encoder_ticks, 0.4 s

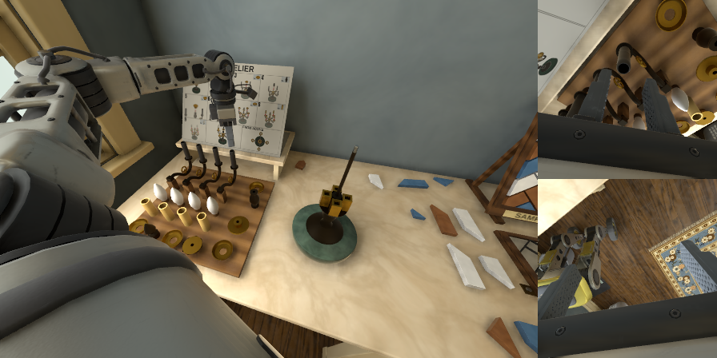R joints 24 116 14 109 129 -115 26, 250 -390 441, 0 0 -100, 0 -100 0, 110. L joints 107 70 -109 83 -84 89 -28, 447 458 197, -2 -1 -100, -64 -77 2, 36. Torso joints 472. Base. Head 36 44. Camera 106 49 510, 58 43 -69, 59 -80 0
2318,3363,2208,3293,3516,738,2347,110,3264,2848,811,2989,1098,3062,1724,36,472,0,0,2048,2463,2545

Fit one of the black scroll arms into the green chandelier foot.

2318,3363,2208,3293,3516,738,2347,110,3234,2848,806,2978,1091,3026,1713,36,472,0,0,2048,2462,2545
